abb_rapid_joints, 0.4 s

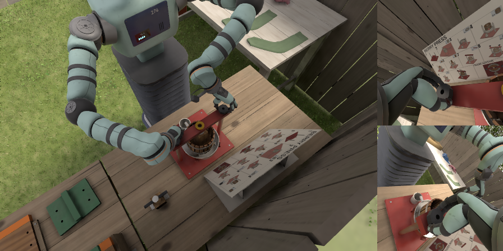R joints 71 47 -53 69 150 -111 -44, 513 -174 267, 0 1 -100, -43 90 1, 33, tips 13 16 105, 18 62 106, 3 61 106. L joints 101 33 -92 94 104 -111 158, 512 55 266, 0 0 -100, -79 -62 0, 32, tips 13 -17 104, 18 -61 105, 3 -61 105. Torso joints 329. Base. Camera 789 -261 966, -38 21 -90, 57 82 -5
T_ROB_R: MoveAbsJ [70.8,47.4,-52.5,68.6,150.3,-111.3,-44.4], vmax, fine, tool0;
T_ROB_R: g_MoveTo 33.1;
T_ROB_R: Set_thumb [13.1,16.0,104.8];
T_ROB_R: Set_index [17.8,62.1,105.6];
T_ROB_R: Set_middle [3.3,61.3,105.7];
T_ROB_L: MoveAbsJ [100.7,33.1,-92.1,94.3,104.3,-110.9,157.7], vmax, fine, tool0;
T_ROB_L: g_MoveTo 31.7;
T_ROB_L: Set_thumb [13.2,-17.0,104.1];
T_ROB_L: Set_index [17.7,-61.4,105.0];
T_ROB_L: Set_middle [3.3,-61.4,104.8];
Set_torso [329.3];
Set_base [0.0,0.0,0.0];

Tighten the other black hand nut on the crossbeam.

T_ROB_R: MoveAbsJ [66.0,54.5,-50.7,82.2,135.8,-90.4,-28.9], vmax, fine, tool0;
T_ROB_R: g_MoveTo 15.8;
T_ROB_R: Set_thumb [15.1,43.1,96.2];
T_ROB_R: Set_index [17.4,44.7,100.3];
T_ROB_R: Set_middle [4.0,51.4,101.8];
T_ROB_L: MoveAbsJ [88.1,45.5,-79.8,105.9,80.4,-86.9,106.3], vmax, fine, tool0;
T_ROB_L: g_MoveTo 15.7;
T_ROB_L: Set_thumb [15.4,-48.5,92.9];
T_ROB_L: Set_index [17.5,-40.7,98.9];
T_ROB_L: Set_middle [3.6,-50.3,101.6];
